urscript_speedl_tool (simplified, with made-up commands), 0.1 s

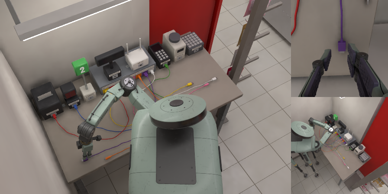R -354 1703 723, -18 98 -8, 41 0 -91, 35. Base. Camera 1771, -1 84 54, 100 1 0

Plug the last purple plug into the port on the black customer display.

speedl(in_tool([0.003, 0.007, 0.000, -0.03, 0.02, -0.03]), a=5)
rq_move(181)
set_base([0.000, 0.000, 0.00])
